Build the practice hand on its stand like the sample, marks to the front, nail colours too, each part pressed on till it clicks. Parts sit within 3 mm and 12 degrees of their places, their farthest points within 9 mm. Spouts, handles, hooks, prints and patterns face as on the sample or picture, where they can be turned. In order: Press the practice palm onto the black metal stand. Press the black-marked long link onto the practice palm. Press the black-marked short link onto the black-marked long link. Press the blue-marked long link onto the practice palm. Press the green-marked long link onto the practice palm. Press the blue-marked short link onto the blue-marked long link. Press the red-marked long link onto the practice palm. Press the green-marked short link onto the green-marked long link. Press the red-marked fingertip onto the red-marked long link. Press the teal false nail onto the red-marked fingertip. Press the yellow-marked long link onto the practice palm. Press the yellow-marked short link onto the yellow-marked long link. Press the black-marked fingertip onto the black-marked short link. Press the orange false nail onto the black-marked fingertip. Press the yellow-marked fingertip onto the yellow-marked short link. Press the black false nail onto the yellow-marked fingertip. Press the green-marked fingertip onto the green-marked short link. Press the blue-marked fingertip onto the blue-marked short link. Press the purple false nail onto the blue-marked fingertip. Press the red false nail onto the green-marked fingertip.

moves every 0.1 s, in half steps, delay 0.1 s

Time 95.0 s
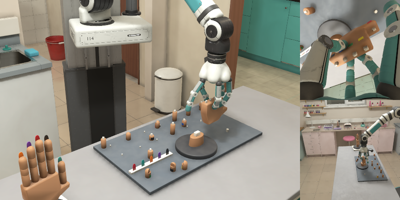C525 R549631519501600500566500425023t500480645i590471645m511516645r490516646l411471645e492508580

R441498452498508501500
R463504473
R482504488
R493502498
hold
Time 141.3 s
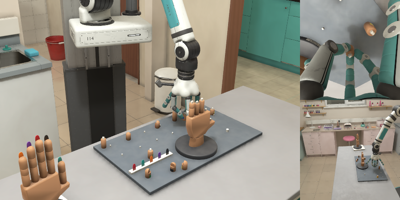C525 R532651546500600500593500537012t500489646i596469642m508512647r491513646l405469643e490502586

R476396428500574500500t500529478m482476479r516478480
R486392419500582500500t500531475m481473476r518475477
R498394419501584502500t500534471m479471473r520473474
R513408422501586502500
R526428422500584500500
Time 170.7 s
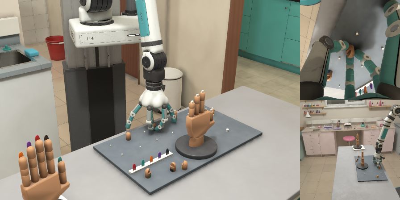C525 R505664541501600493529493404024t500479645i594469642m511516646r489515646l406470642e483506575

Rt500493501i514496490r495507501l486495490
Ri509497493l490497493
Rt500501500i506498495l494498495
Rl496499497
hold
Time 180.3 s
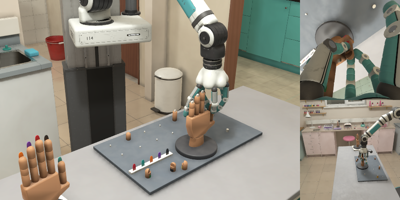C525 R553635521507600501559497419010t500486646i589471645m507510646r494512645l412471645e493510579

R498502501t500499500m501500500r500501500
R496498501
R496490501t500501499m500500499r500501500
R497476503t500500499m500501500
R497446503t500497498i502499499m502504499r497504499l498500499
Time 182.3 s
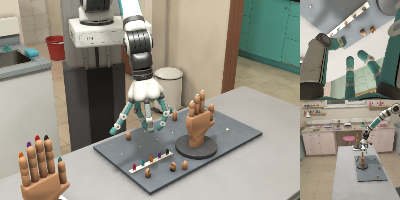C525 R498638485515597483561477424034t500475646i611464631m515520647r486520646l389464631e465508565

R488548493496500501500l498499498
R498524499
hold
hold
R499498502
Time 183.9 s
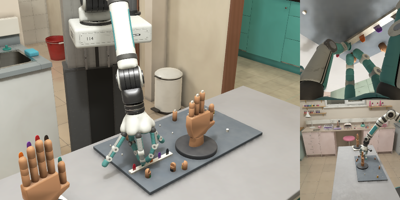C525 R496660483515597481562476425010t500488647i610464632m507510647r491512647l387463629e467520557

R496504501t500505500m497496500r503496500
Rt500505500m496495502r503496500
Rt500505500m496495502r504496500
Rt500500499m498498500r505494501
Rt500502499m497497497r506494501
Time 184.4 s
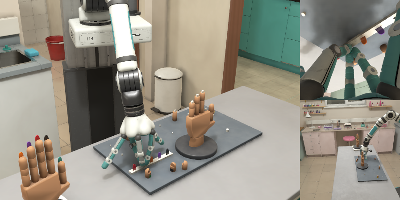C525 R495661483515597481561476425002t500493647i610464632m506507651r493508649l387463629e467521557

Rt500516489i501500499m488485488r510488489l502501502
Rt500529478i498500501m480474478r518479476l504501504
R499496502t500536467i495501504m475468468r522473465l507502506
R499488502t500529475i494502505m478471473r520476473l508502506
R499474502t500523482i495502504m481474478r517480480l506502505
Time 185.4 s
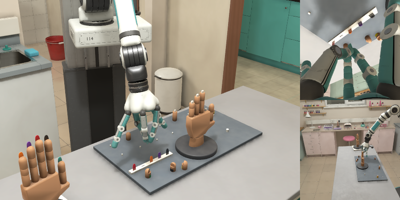C525 R503638494518596478561472425000t500499643i596469643m503508650r491502645l400468640e467502571

R582386591492500494500t500523481m480466469r521482479l501500500
R590390585493500491500t500526477m479463465r523480475l499500499
R596398577493500491500t500527475m478462462r524479473l501500500
R602424567494500493500m479462462l504501502
R608454559492500494500t499526477
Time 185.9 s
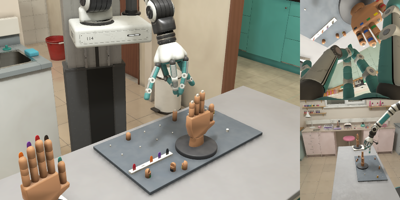C525 R528610515523593471558463428000t500500643i595469643m501508650r490501645l403468642e469485596

R607496547492500492500t499525477m480461461l505502502
R595528536493500491500
R565552523t499525478l504502502
R535560513499500496500
R512546505
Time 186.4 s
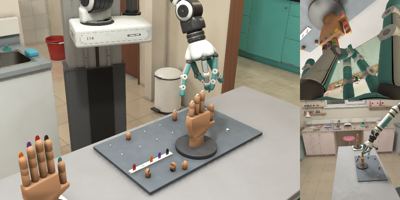C525 R550618523527590466556457430000t500500643i595469643m501508650r490501645l409471644e481490595

R501524502t499525478m480460460l502500501
R496508501t499525479
Rt499524479m480459460
Rt498524479m480459459
Rt498524479
R496498501500502500500t498524479
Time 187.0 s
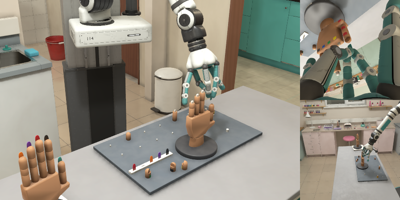C525 R551622524528590466556456430000t500499643i595469643m502508650r490501645l411471645e483492594

R496498501498506499500t498524479
R497498503496508495500t498524479m480459458
R497498503496510493500t498524480
R496496501496514493500t498524480m480458458
R497498503494514493500t498524480m480458457
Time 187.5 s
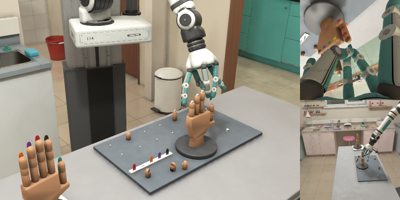C525 R551622524528588462549453427000t500499643i595469643m502508650r490501645l411471645e483491595

R497498503494514493500t498524480
R497498503496514493500t498524480r524480474
R496502501496512493500t497524480
R496504501496508495500t497523480
Rt497523480m480458456
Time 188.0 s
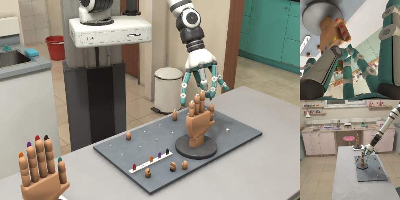C525 R550623524529585455537447424000t500499643i595469643m502508650r490500645l411471645e484491596

Rt497523480
R498498501500502500500t497523481m480457456
Rt497523481
Rt497523481
R496498501t497523481m480457455
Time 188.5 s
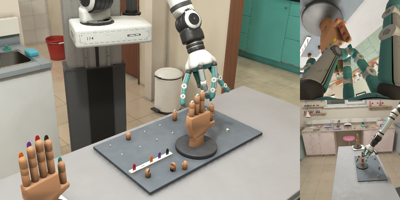C525 R550623524528584454536446424000t500499643i595469643m502508650r490500645l411471645e484491596

R496498499505498503500t497523481
R498498501507498504500t497523481
R498498501507498504500t497523482
R498500501507498504500t497522482
R500500500509498504500t496522482m480456454
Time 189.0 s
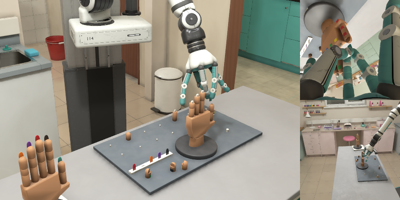C525 R550623523526587459538451422000t500499643i595469643m502508650r490500645l411471645e484492595

R500502500510496506500t496523482
R501506502509496504500t496522482
R499512502t496522482m481456454
R498512501t496522482
R499508498t496522482
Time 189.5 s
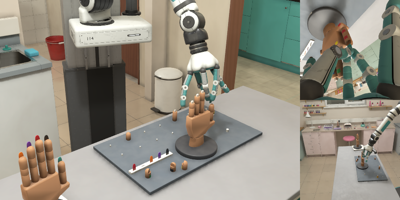C525 R551626524524591465541458419000t500499644i595469643m502507649r490500645l411471645e485494593

R501506496t496522482m480456453
R499504498t496522482
R496504501t496522483
R497506503t496522483
R496506501t496522483
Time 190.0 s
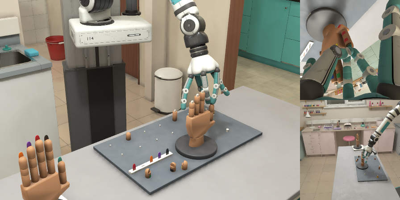C525 R551628523524590465541458419000t500498644i595469643m503507650r490500645l411471645e486495592

Rt496522483
Rt496522483
Rt496522483
Rt496522483
Rt498514490i503499498m483470474r515486486
Rt500502499i501500500m498494497r503498498
Rt500499500m501501499r500501500
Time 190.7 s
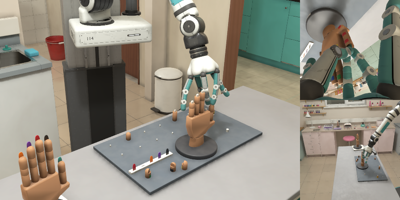C525 R551628523525590465541458419000t500498644i595469643m503507650r490500645l411471645e486495591

Rm501501498
Rt500499500m501500498r501500499
R498500501i499500500m501500498r501500499
Rt500495500i503499498m504502498r500504499l496499498
Rt500492501i510497493m506503497r499509499l487496493
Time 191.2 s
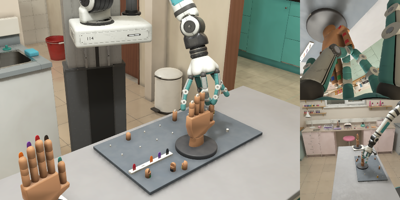C525 R551628523524590465541458419002t500496644i594469643m504511649r488502646l411471645e486495592

Rt500491502i512496492r498511500l484495491
Rt500493502i513496490m503501499r498513502l483495488
R495498497502500501500i507498494m500500501r499513503l490497492
R496496499505498505500t500498501i504499496m499499501r501510503l496499496
R498490499512494507500i504499496r500507502
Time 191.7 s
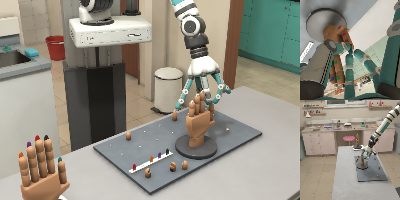C525 R551628523523591466542459419016t500486646i609465633m510513647r490515645l394466635e487496591

R501484498520490513500r500501502
R503480497529486521500i503499497r501495500
R505480496532482526500r501493500l495498496
R505482496530482525500r501494499
R501486498524486520500r501496499
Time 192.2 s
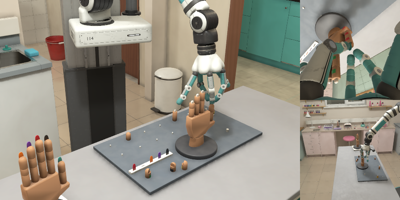C525 R552625522509599490557486419015t500486647i612464629m509512647r491514647l394466635e489502586

R498490499517490516500l496499497
Rl496499496
hold
Rl497499497
hold
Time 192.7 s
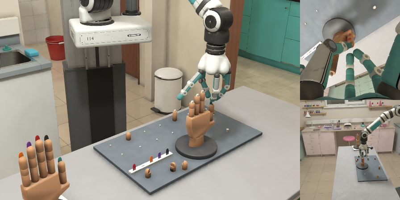C525 R552623522500600500562500422013t500486647i612464629m509512647r492512646l389464630e491505583

R498498501t500503500m498498500r501498500
Rt500505500m497496500r503496500
R498498501t500505500m497496500
Rt500505500m497495500r503496500
Rt500505500m495494501r504496500
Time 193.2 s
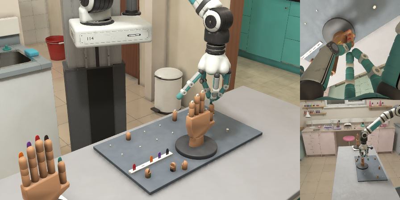C525 R552623522500600500562500422005t500491647i613464629m507508648r493509647l387463629e492505583

R498500501t500505500m495494502r505495502
R498502501t500502499m495495500r505495501
R497504503t500509495i498500502m491490495r507492494l503501503
R497508503t500516490i496501503m487485490r511487488l506502505
R498514501t500514491i494502505m488487491r510490489l506502505
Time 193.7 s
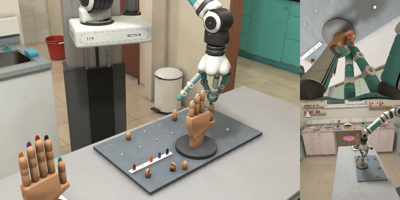C525 R552625522500600500562500422000t500497645i611464630m506503650r494504649l389464631e492506583

R498520501t500506497i494502505m491493495r507494494l506502505
R496528501t500503498i495502504m492493495r507495495l506502505
R496532501t500504498i496501503m491491494r508493494l506502505
Rt500504498i496501503r508491494l504501503
Rt500505498m489489493r509490493l501500501
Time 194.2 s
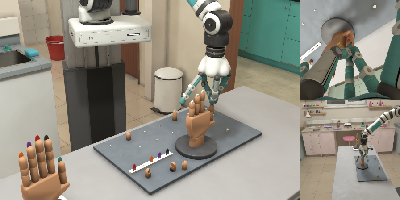C525 R552626522501600499562499422000t500500643i604466636m507506651r493507649l398467638e493507582

Rt500506497i497501502m489488492r509489492
Ri497501502m488487492r510489492
R494526502t500504497i499501501m489488492r509490492l499500499
R496514501t500493501i504499498m496498496r502499496l496499497
R498504501500500500500t500477504i510497493m506511498r492512498l494498495
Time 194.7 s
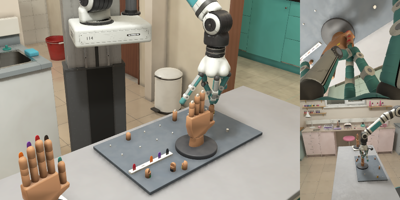C525 R552626522501600499562499422000t500500643i602467638m506506651r494506648l397466637e492507582

R498498501t500474504i510497492m512519498r487519501l493498494
R496488507t500472504i507498494m512519499r489517500
R495476518499498498500t500482501m508512497r493510500
R492470540499496498500t500493500i502499498m503505498l496499497
R483474571500492500500t500499501
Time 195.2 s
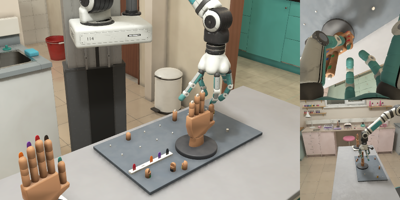C525 R552622526501600499563498423044t500468646i612464630m517524647r483524646l392465634e491502586

R469490598501488502500t500502500m501501500
R451516607501486502500l497499497
R435544601500484500500
R417568590502484499500l498499498
R412582572502486501500
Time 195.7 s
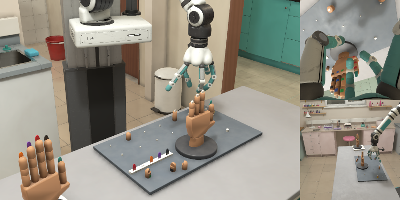C525 R538630552501600499573499432044t500470646i613463629m518524647r482524646l388464630e485491597

R421582551501490502500
R441566533501492502500
R467540515
R487520506
hold
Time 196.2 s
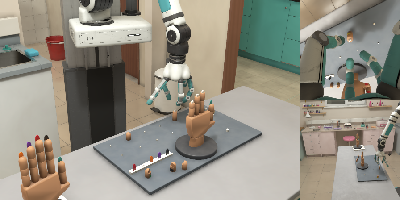C525 R525645560500600500577500437044t500470646i613463629m518524647r482524646l387463629e487494594

hold
hold
hold
R498506501m499499500r501499500
R499516502499498498500t500504500m497496500r503497500
R499528502r503496500
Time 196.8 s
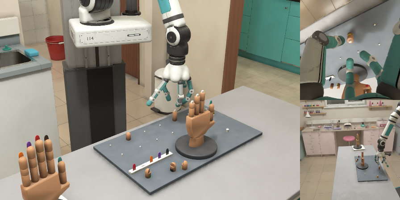C525 R525647560500600500577500437043t500470646i613463629m517524647r483524646l387463629e488495593

R497536503500498500500t500504500m497496500r503496500
R498540501t500504500m497496500r503496500
R496540501t500504500m497496500r503496500
R496530501t500504500m497495500r503496500
R498518501t500504501m497495500r503496500
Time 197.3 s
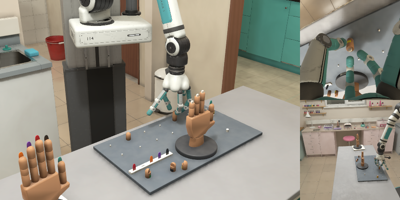C525 R525657561500600500578500438029t500477646i613463629m513518647r487518647l387463629e493502589

R498508501t500504501m497495500r503496500
R497504503t500505500m496495500r503496500
R497502503t500506500m496495500r503495500
Rt500506500m496495500r503495500
Rt500506500m499499499r503495500
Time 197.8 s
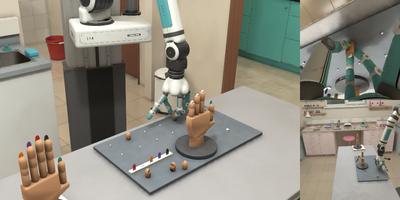C525 R525659561500600500578500438015t500484647i613463629m509512648r491513647l387463629e494503588

Rt500514491i498501502m491488491r508489492l502501502
Rt500526479i494502505m484478480r515479481l505502504
Rt500531474m481474476r518476476l506502505
R498496501t500525481i494502505m485479483r515480483l506502505
R498490501i494502505r514481484l506502505
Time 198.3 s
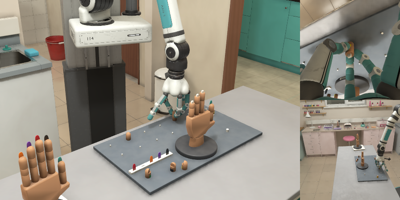C525 R525659561500600500578500438011t500486646i608465634m507511646r492511646l392465633e494503588

R496478501t500524482i494502505l506502505
R498452501i494502504l506502504
R501426498i494502504r515481484l506502504
R508406483i494502504l507502504
R516396462502502499500t500526481i493502504m485478482r516480482l507502504
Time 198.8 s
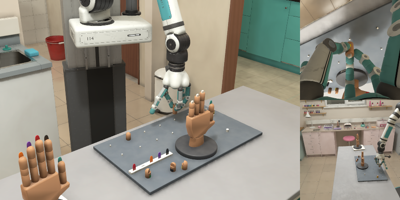C525 R526647560500600500578499438011t500486646i599468640m507511646r492511646l401468640e486494594

R533392433502504499500t500529477m484476479r517478479l507502504
R545392408500506500500t500532474m482473476r519475476l506502503
R551394399500506500500t500533472i496501502m481472474r520474474
R552400396500506500500i496501502l503501501
R551422399498506501500
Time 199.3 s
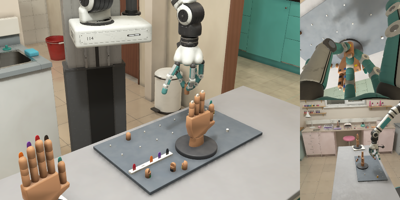C525 R537618538501600500575500434010t500486645i592470644m507511646r492511646l409471644e481491593

R546450404498504501500
R535494426500504500500
R523530450t500530476i499501500m483474477r518477477l501500501
R510550476t500532473m481472474r520474474
R501554496t500531475m482473476r519476476
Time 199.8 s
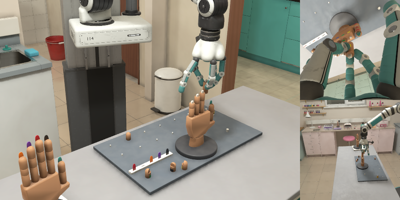C525 R547614517500600501573501431010t500486645i589471645m507511646r492511646l411471645e488502583

R497540503t500528479i499500500m484476480r517478480
R497522503t500524484m486479484r515482484
R498508501t500524483
Ri501500500m486479483
hold
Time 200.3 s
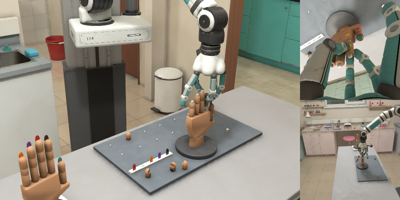C525 R547622517500600500573500432011t500486646i588471645m508511646r492511646l412471646e489505581

hold
R499502502498494499500
R499506502498490499500
R497508503499492498500
R496512501499494498500
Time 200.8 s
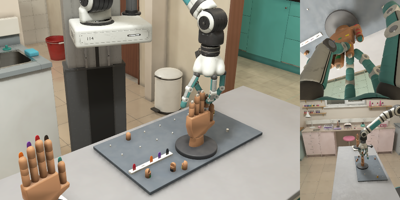C525 R547624517501600499576499435011t500486646i589471645m508511646r492511646l412471646e489505581

R496514501
R496516501
R498516501
R498518501
R497526503t500527480m485476480r517479481l499500499
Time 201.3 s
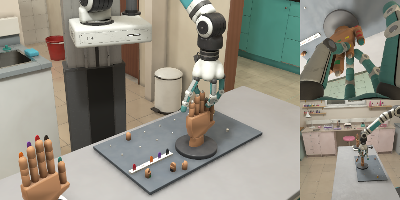C525 R547627517502600499577498436010t500486645i589471645m507510646r492511646l412471646e490507580

R497532503t500531475m482475477r517476478
R496532501t500533472m480473474r519474475
hold
hold
R496518501t500518488m489485489r510486489
R497508503500500500500t500500501m500499500r500500501
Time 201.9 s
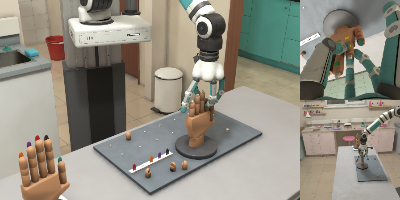C525 R547627517502600498577497437010t500486645i589471645m507510646r492510645l411471645e490507580

R497502503t500499500m500501500r500501500
R496496501m500501500
R496488501t500500499m500500499r500500499
R497476503t500500499m500500499r500500499
R497452503t500497499i502499499m503504499r497504499l499500499
